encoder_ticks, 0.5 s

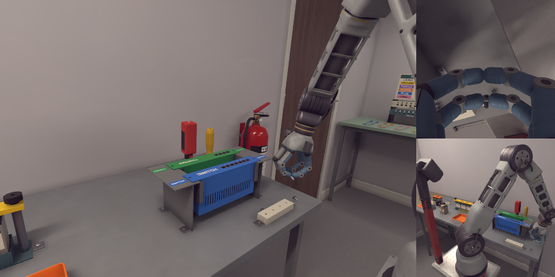R joints 36 27 120 21 33 62, 707 -241 63, 15 14 -98, -43 -89 -19, 0, tips 18 -8 130, 18 5 130, -18 11 131, -18 -10 131. Torso joints 379. Base. Camera 336 412 377, 74 -61 -27, -63 -78 3
2460,2350,3410,2288,2429,2756,0,18,-8,130,18,5,130,-18,11,131,-18,-10,131,379,0,0,2048

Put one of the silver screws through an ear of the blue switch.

2527,2327,3281,2350,2757,2415,0,18,-8,130,18,3,128,-18,7,129,-18,-6,129,379,0,0,2048
